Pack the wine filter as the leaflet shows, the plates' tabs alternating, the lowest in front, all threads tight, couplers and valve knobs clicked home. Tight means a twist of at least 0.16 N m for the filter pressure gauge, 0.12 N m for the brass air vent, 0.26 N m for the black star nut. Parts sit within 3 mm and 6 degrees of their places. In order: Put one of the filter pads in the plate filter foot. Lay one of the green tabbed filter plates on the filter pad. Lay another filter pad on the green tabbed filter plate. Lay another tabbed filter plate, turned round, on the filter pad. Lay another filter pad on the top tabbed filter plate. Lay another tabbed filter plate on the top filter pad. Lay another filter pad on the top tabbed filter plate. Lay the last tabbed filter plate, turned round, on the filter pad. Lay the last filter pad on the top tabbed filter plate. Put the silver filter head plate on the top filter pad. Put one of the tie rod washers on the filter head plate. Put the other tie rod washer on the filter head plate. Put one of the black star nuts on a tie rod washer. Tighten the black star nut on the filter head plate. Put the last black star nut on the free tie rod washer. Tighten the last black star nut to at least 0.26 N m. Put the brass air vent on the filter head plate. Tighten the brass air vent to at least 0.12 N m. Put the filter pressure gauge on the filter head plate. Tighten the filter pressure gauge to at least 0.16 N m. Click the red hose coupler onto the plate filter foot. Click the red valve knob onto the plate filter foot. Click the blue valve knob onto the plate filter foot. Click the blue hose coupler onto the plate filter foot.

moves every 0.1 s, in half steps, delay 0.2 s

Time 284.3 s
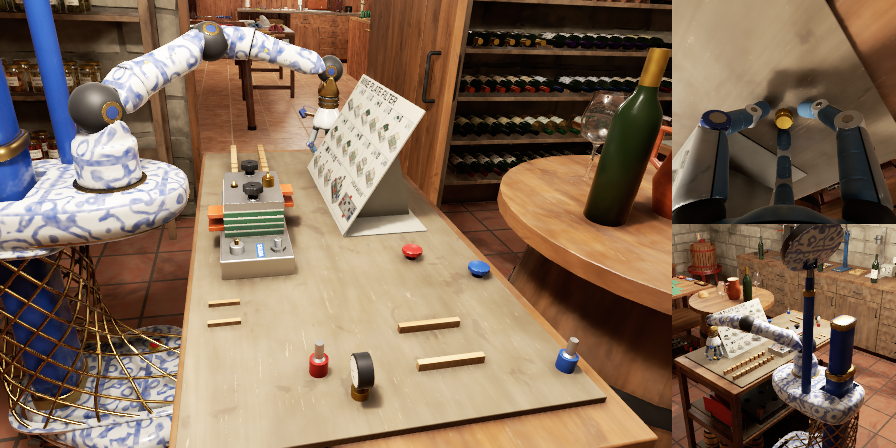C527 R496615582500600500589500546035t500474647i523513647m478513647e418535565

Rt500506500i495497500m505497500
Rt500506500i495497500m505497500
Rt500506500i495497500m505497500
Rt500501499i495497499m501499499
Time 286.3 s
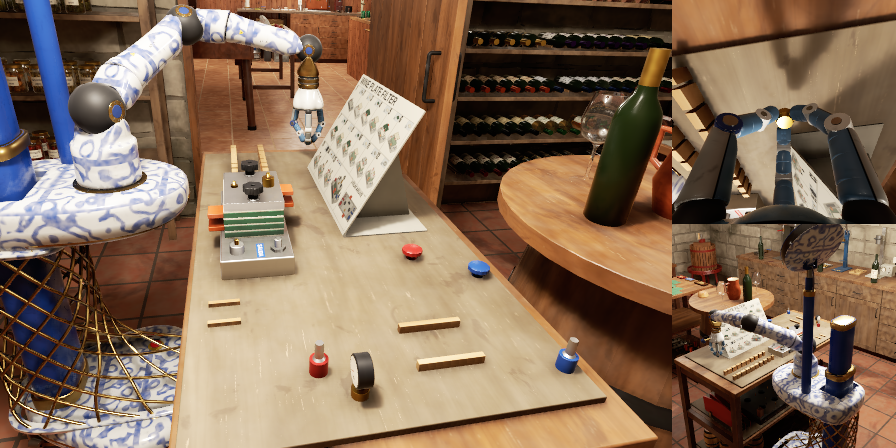C527 R480601581501600501586500449016t500485646i514508646m486508646e402527570

R454454394497594502500
R458456386497594502500
R463460379498594504500
R465460375498594504500
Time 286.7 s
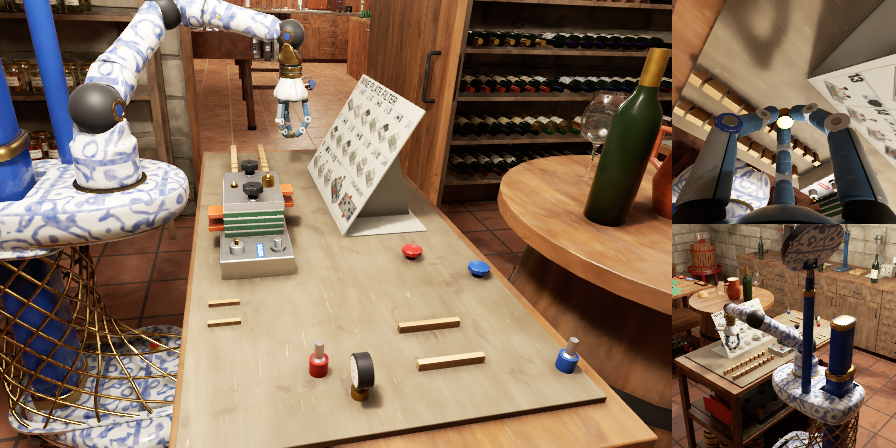C527 R470591561501600501535501406016t500485646i514508646m486508646e390518569

R469462371497592502500
R471466370497592502500
R475468369497592502500
R477470368498592504500
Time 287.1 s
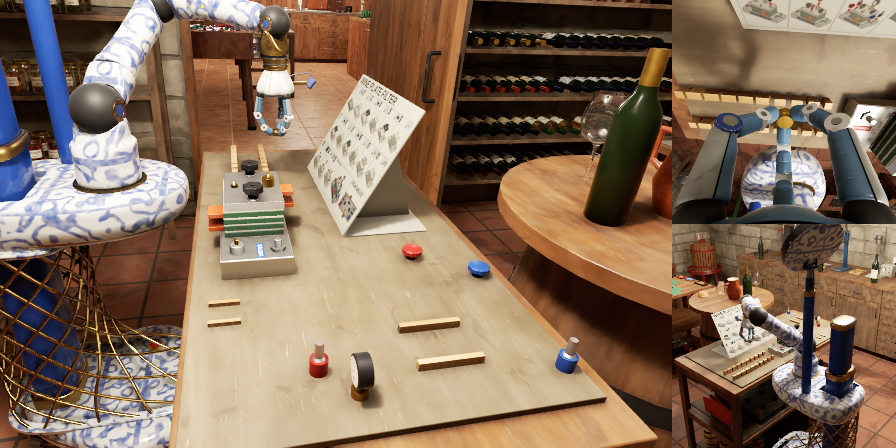C527 R463583535501600501469501405016t500485646i514508646m486508646e388514567

R477472365498592504500e563508481
R477474365498594501500e574512475
R480478365498594501500e581512465
R481480367497594502500e589510452
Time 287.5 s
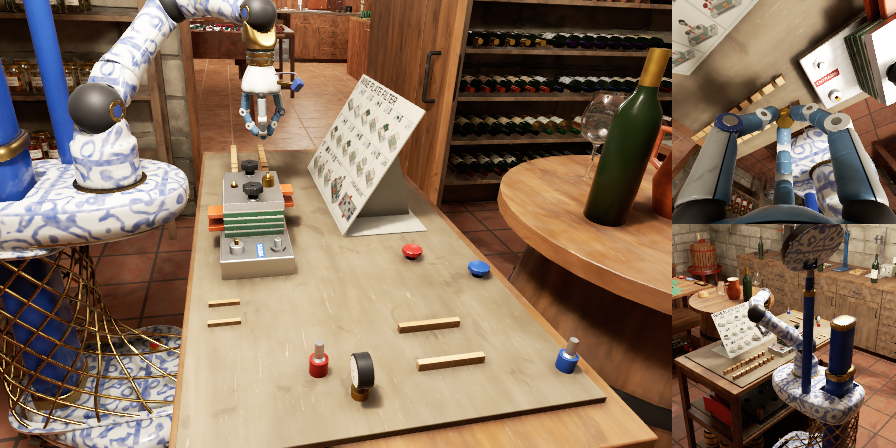C527 R458577508500600501417501445016t500485646i514508646m486508646e396513563

R484484367498594504500e592512442
R485488372498594501500i483490490m517492491e592514432
R486496376498594501500e587520426
R488504387498590501500e580526423
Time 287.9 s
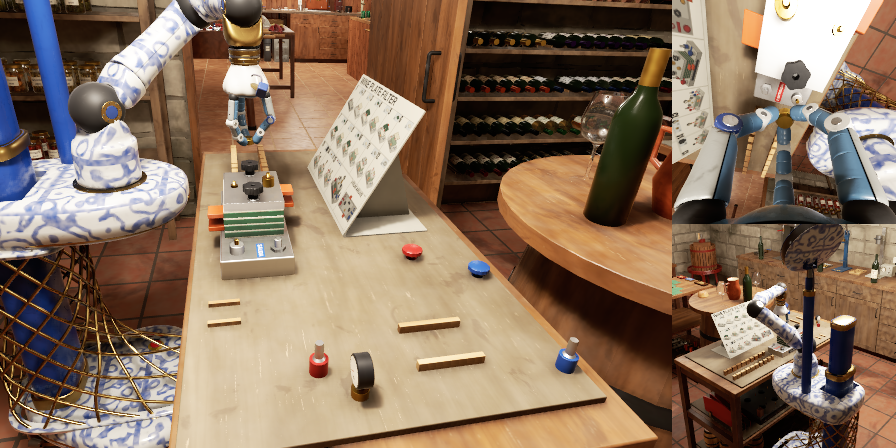C527 R454573481500600501401500510016t500485646i515508646m486508646e414515554

R491514407498582501500
R495522432498570501500
R496528461498548501500
R500528483498526501500
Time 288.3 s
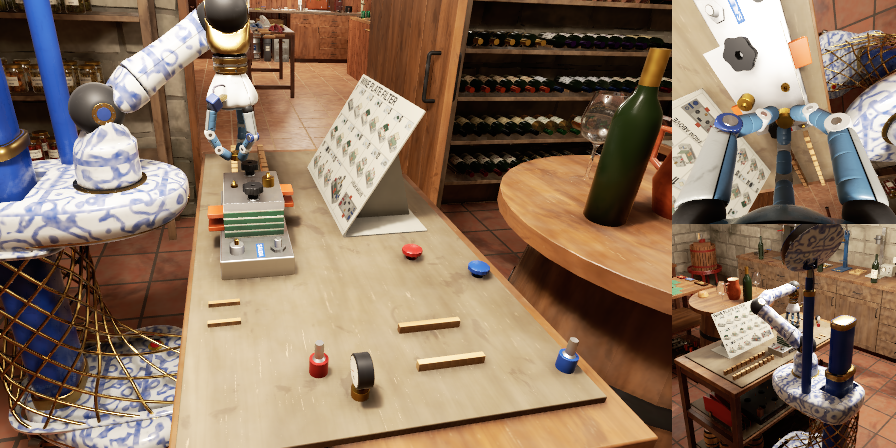C527 R452574460500600501425500567016t500485646i515508646m486508646e430520539

R499518496497510500500
hold
hold
R500500500500500500500
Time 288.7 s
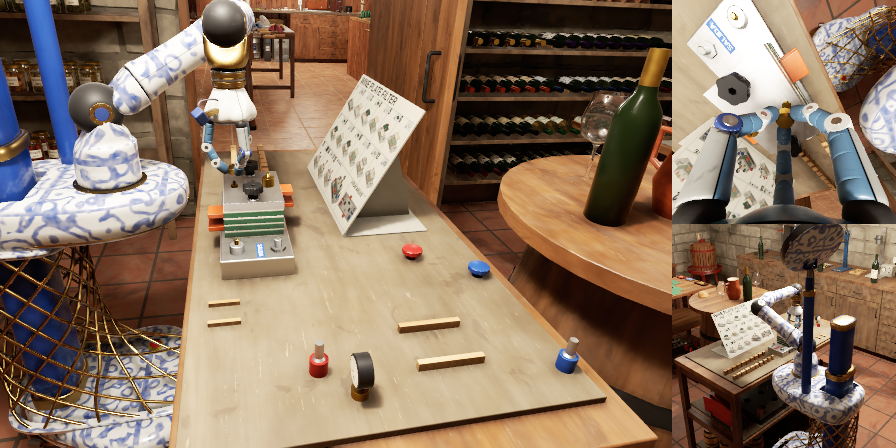C527 R452579456500600500438500579016t500485646i515508646m486508646e435524535

R501502502
R501510504499500506500
R499520506499500508500
R499522506
R500516503
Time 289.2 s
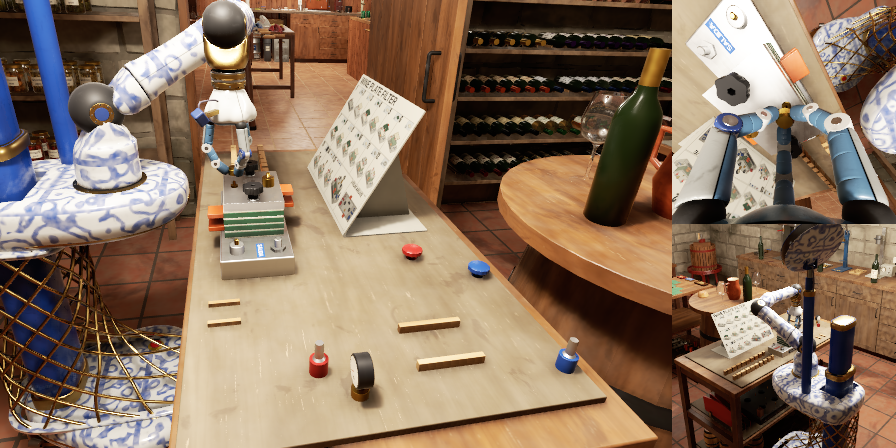C527 R452580456499600500438500579016t500485646i515508646m486508646e436525536

R500512500
R500512500
hold
hold
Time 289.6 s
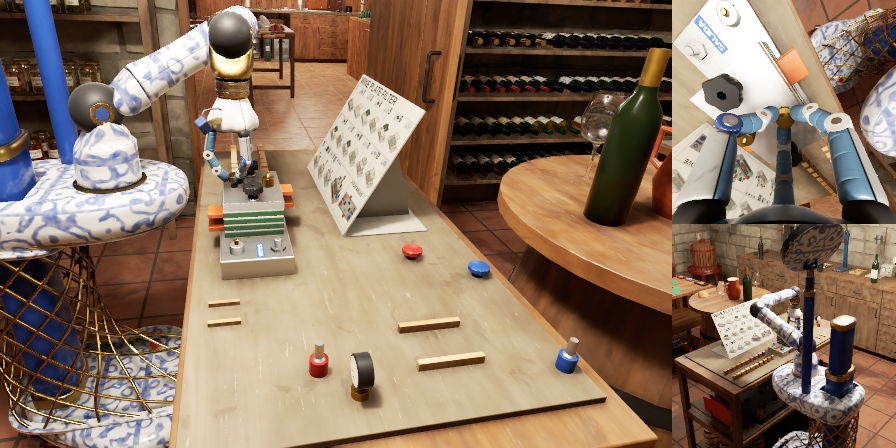C527 R452584457496600499438498579016t500485646i515508646m486508646e436527537

hold
R500500500500498500500t500510496i486493493m512494494
R500500500500494500500t500503499i495498498m504498498
R501500502500488500500t500499500i501500500m499500500e501502502
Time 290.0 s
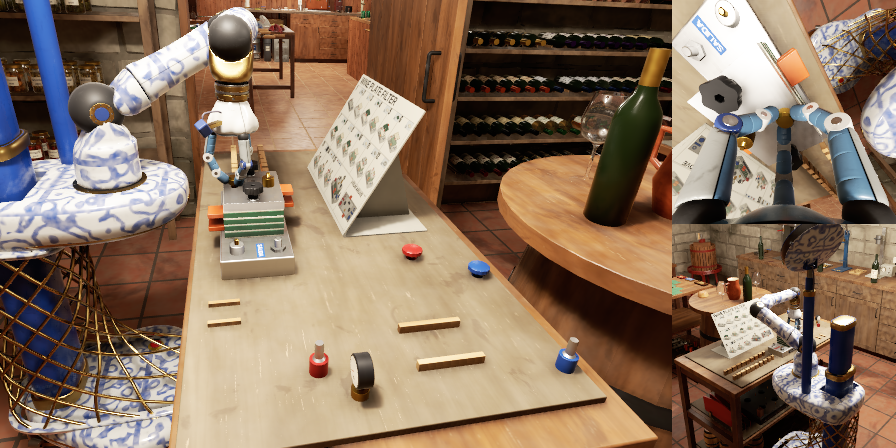C527 R452585457496600499438498579016t500485646i515508646m486508646e436527537

R501502502500480500500t500499500i501500500m499501500
R500502500499462498500t500498500i501500500m499501500
R497500500500440497500t500498500i501501500m498502500
R497500500500416497500t500494500i504502500m495503500
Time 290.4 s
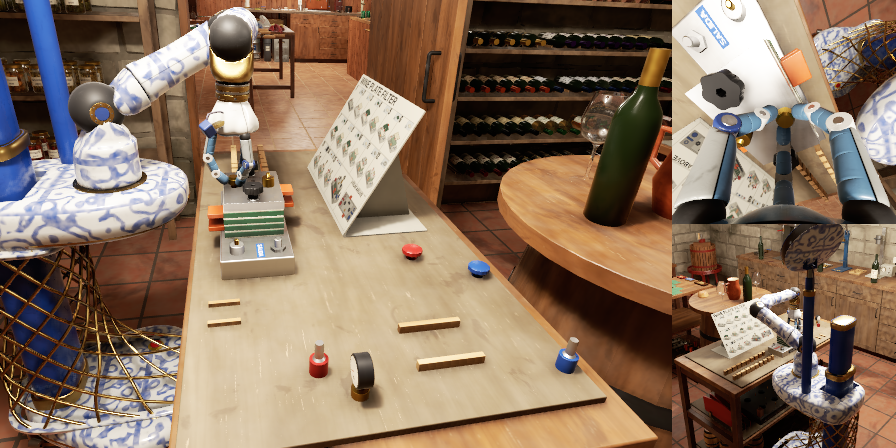C527 R452585457496600499430498571020t500483647i517509647m485508647e436527537

R500500500500396497500t500491500i508505499m492505500e470452493
R498500501502386499500i506504500m493504500
R497500500502382499500i503502500m496503500
R497498500502382499500m499501500
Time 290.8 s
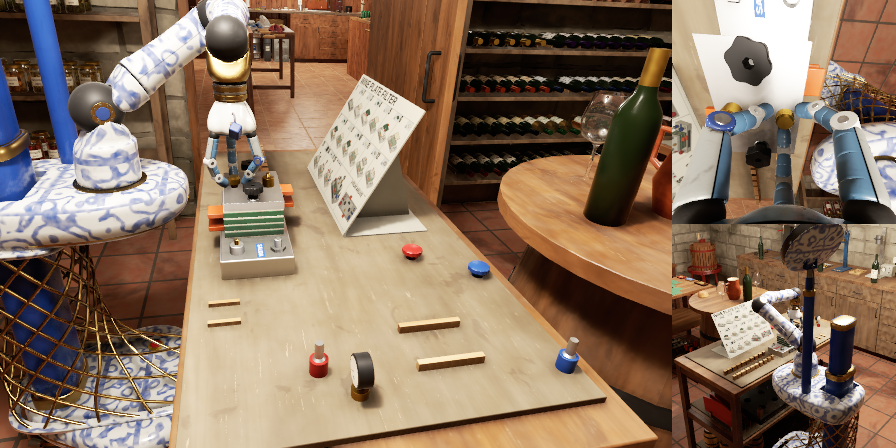C527 R452585457499600499401499515033t500476647i522512647m479512647e431518536

R499498498502384499500e460448472
R500498500502384499500
R500500500500384497500
R500498500500384497500
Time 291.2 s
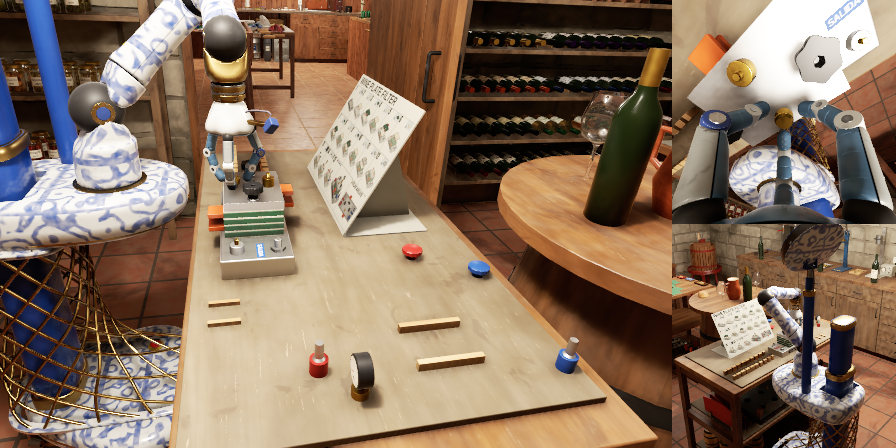C527 R451585457499600500423500436038t500473647i523513647m477514647e423507531

R500498500499384498500
R500498500499384498500
R498500501499392498500
R500500500500430500500
